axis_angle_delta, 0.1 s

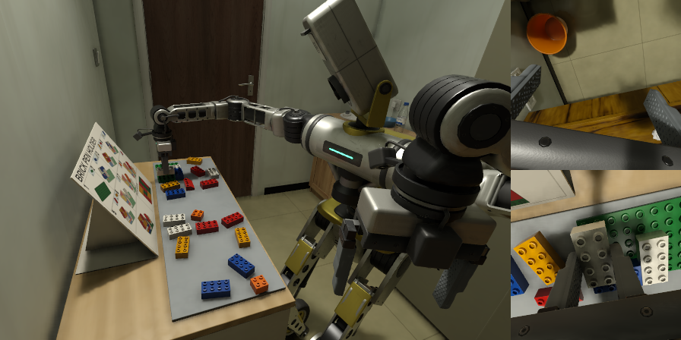R 381 -569 860, 0 0 -100, -22 -97 0, 30. L 400 300 1075, 0 0 -100, -75 66 0, 110. Base. Camera 677 380 1331, -55 -71 -43, -81 59 6

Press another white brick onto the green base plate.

right position: -0.1 0.1 -0.8; gripper: 2.1
left position: 0.0 0.0 0.0
